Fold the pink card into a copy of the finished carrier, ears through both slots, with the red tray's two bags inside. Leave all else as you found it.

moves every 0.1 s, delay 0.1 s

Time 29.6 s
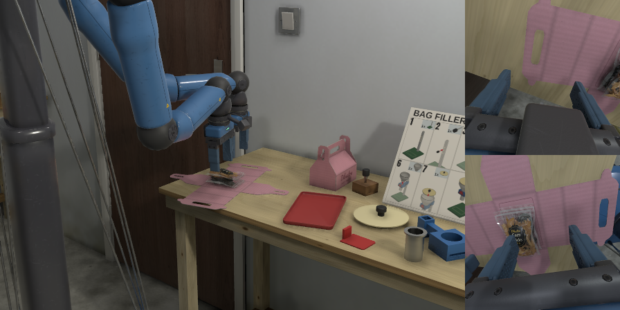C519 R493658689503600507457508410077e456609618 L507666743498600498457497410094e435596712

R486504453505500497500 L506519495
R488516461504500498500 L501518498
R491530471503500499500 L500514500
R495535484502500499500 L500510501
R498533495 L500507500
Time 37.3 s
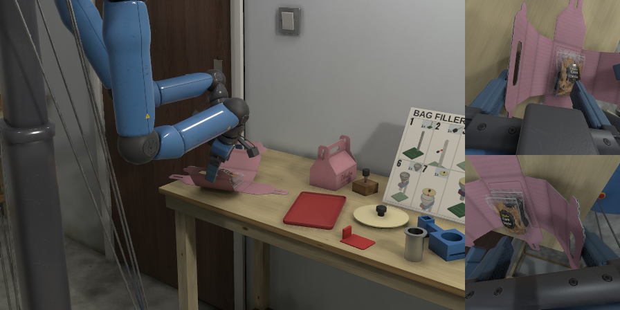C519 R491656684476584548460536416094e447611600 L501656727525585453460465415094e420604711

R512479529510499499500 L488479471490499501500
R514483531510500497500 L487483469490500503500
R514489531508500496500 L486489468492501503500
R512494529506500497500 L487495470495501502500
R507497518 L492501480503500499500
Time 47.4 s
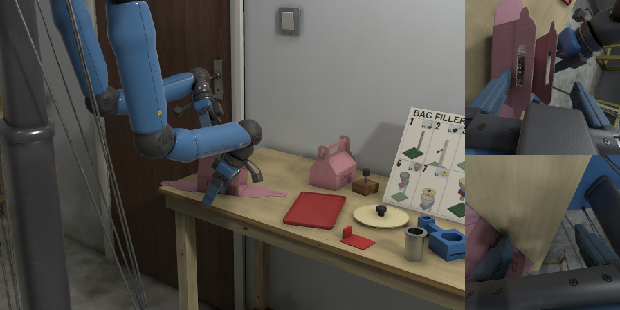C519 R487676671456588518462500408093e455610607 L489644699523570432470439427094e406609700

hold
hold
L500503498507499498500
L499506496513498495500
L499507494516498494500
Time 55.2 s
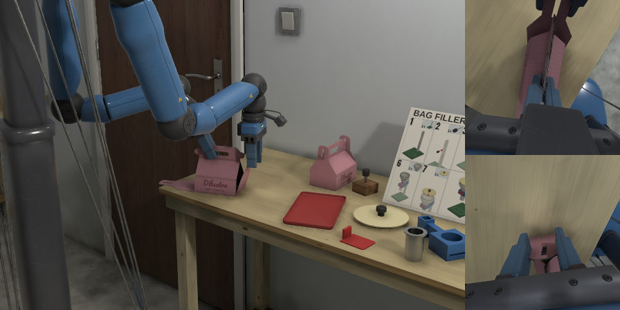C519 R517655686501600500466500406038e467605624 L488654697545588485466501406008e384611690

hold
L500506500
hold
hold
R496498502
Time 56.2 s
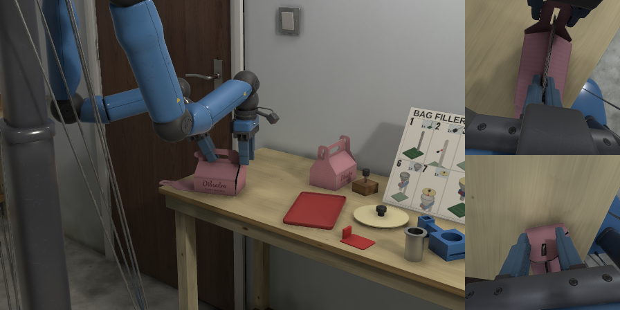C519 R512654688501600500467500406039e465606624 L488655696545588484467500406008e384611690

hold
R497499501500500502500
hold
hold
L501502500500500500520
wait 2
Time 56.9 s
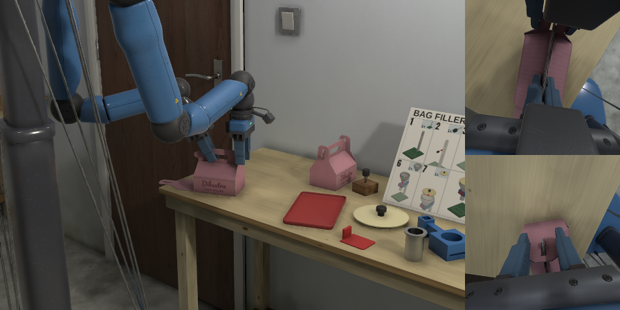C519 R509654689501600500467501405038e463606624 L488655696544588484467500406008e384611690

hold
hold
hold
L497499501501500501528
L482497505502500505500
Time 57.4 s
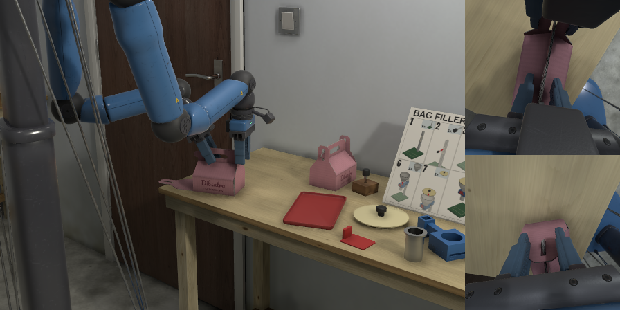C519 R509654689500600500467500406038e464606624 L488656696544588484467500406028e384611690

L466496511503500509500
L455497515504500513500
L450500517505500515500
R500500500500500501500 L449508517505500516500
R502500500501500502500 L451517517506500516500
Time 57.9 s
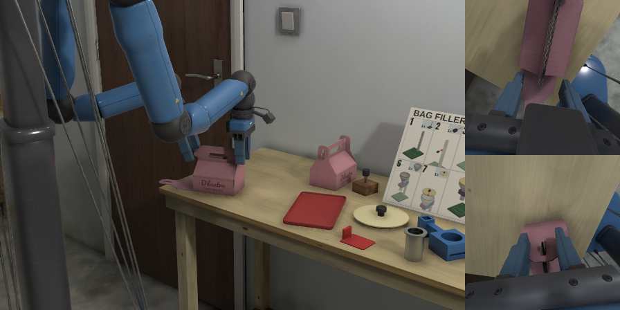C519 R509654689500600500467500406038e464606624 L470655703528596490467500406056e377610687

R503500499501500503500 L455523515506500516500
R503500499501500503500 L460527513505500515500
R502500499501500503500 L472527509503500511500
R501500499501500502500 L485527505502500506500
L494527502
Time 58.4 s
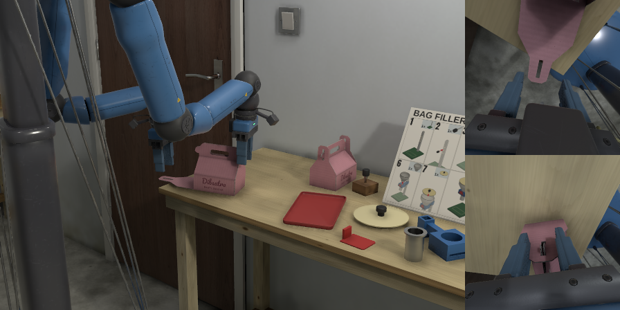C519 R510654689495600502467500406038e465606624 L448667710502600499467500406056e372609684

R500500500500500501500 L498525500
L499515500
hold
hold
L500499500500500500475
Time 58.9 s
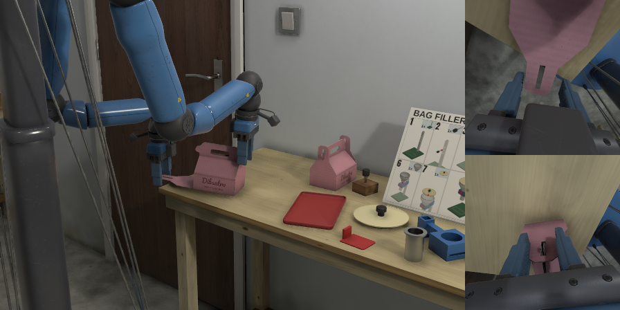C519 R511654689494600502467500406038e466605624 L446677711500600500467500406056e372609684

hold
hold
hold
hold
hold
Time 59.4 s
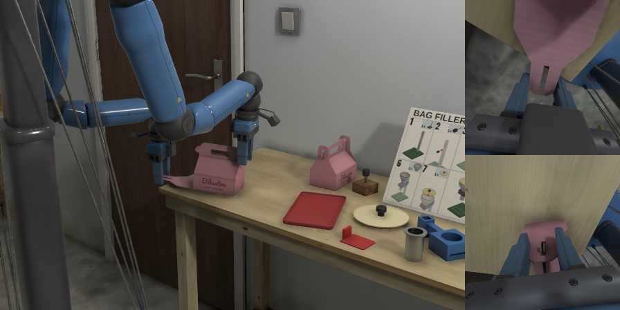C519 R510654688494600502467500405038e466605624 L446677711500600500467500406037e372609684

R500499500
hold
R500499500501502500500
hold
hold
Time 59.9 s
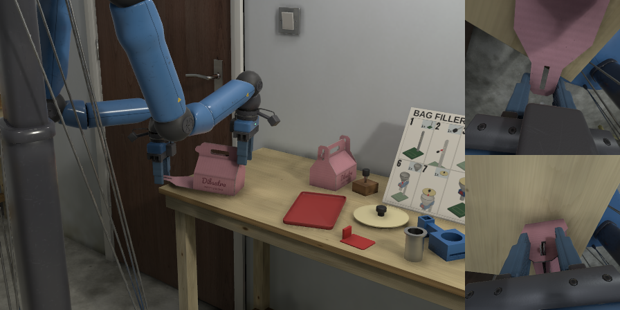C519 R510654688494600502467500406038e466605624 L447677711500600500467500406036e372609684

hold
R499500501500501499500 L504487498
R498500501500501498500 L509473496
R497500501500501498500 L516467495
R497499501500501499500 L520469494
R496499501500501499500 L524472492
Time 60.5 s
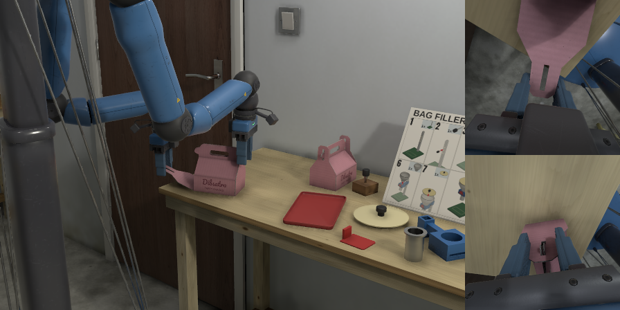C519 R510654689498600501467500406038e465606624 L450668710500600500467500406037e374610686

R497499501500501499500 L528475491
R497500501 L530481490
L530486490
L526492492
L520496494
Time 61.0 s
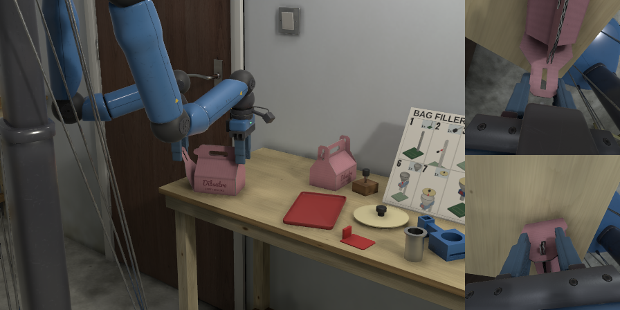C519 R510654689501600501466501406038e463606624 L463656705500600500467500406037e386611690

L517499495
L516500495500500499504
L516501495
L515502496
L510502497
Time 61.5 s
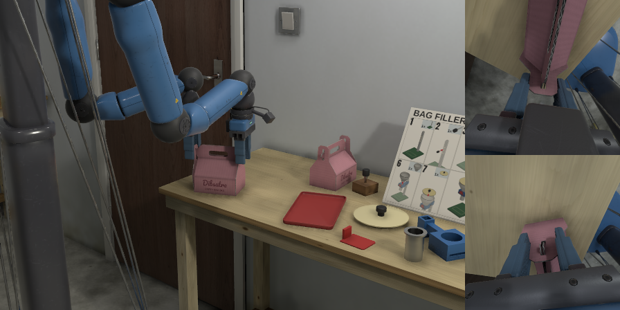C519 R510654689501600501466501406038e463606624 L472654702499600501467501406039e395611691

L505502499499500499500
hold
hold
hold
hold
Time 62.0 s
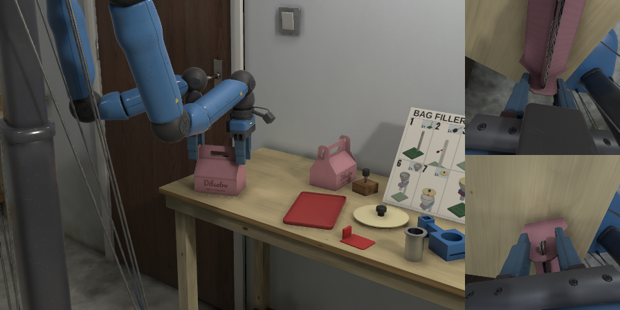C519 R510654689501600500466501406038e463606624 L474654701499600501466501406038e397611692

R498500501500499502540 L502502500499499499540
R497500500500499502540 L502502500499499499540
R497500500500500502540 L502502500499500499540
R497500500500500502540 L502502500499500499540
R499500500500500501540 L501501500500499500540
R500500500500500501534 L500499500500499500534
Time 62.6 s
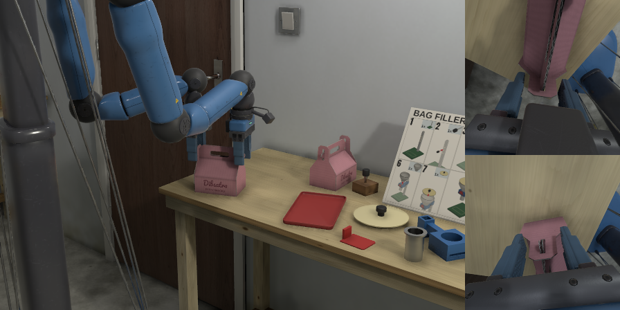C519 R509654689500600500466501406060e463606624 L475655701500600500466500406060e397611692

hold
L500500500
hold
hold
R501499500 L499499500
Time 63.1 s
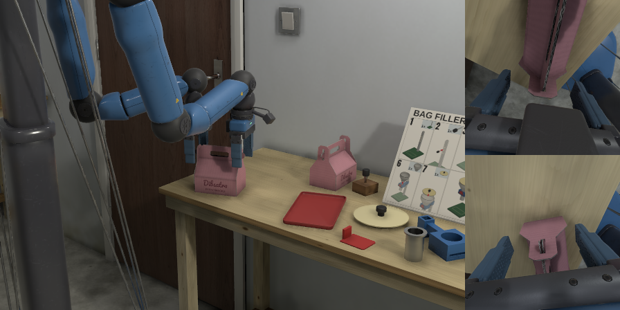C519 R509654689500600500466500406094e464606624 L475655701500600500467500406094e397611692

R509498497 L490498503
R518498493 L479497507
R526497491 L470497510
R530496490 L466496511
R528496490 L468496510
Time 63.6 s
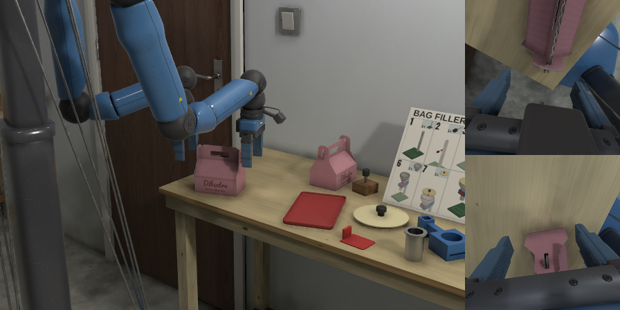C519 R518653686499600501466500406094e467605625 L465653705500600500467500406094e390611691

R524497491 L473496509
R515498495 L483498505
L494500502
hold
hold
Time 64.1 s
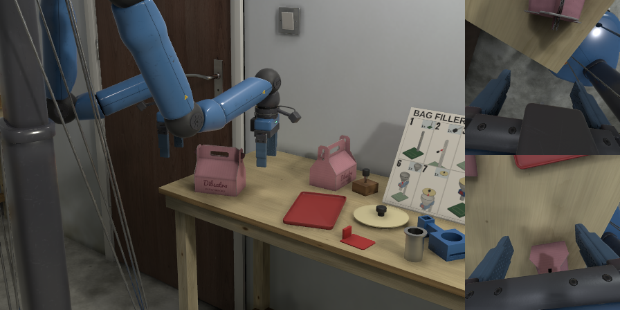C519 R527652683499600501466500406094e472603626 L456652708500600500467500406094e380611688

hold
hold
hold
R500500499
hold
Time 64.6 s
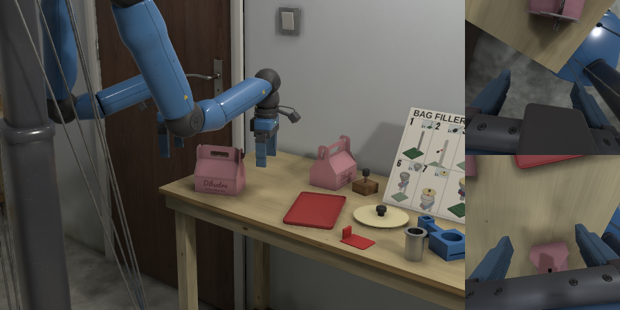C519 R526652683500600500466500406094e472604625 L456652708500600500467500406094e380611688

R500500500
hold
hold
hold
hold
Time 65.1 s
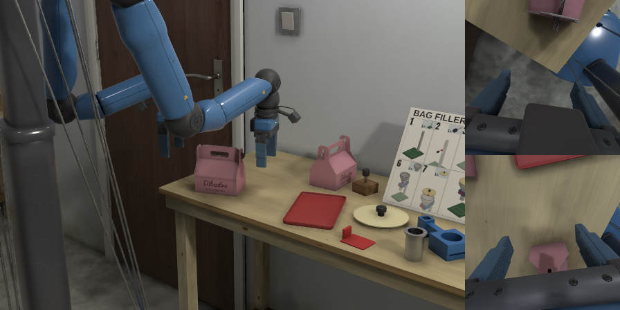C519 R526652683500600500466500406094e472604625 L456652708500600500467500406094e380611688

done
